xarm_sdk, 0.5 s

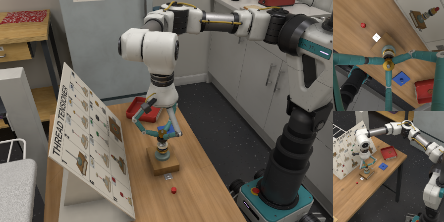R 603 -33 92, 0 0 -100, 9 -100 0, 19, tips 0 -16 166, 15 7 166, -14 9 166. Camera 867 518 640, -36 -73 -58, -90 44 1
arm.set_servo_cartesian([603.1, -33.2, 91.9, -179.9, 0.1, 5.3])
arm.set_gripper_position(95)
arm.move_thumb(0.0, -15.8, 165.8)
arm.move_index(14.6, 7.2, 166.2)
arm.move_middle(-13.9, 8.7, 166.4)

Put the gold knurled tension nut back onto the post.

arm.set_servo_cartesian([602.3, -33.3, 91.6, -180.1, 0.2, -66.0])
arm.set_gripper_position(22)
arm.move_thumb(0.0, -10.2, 163.1)
arm.move_index(5.2, 3.6, 162.2)
arm.move_middle(-6.9, 3.4, 162.8)
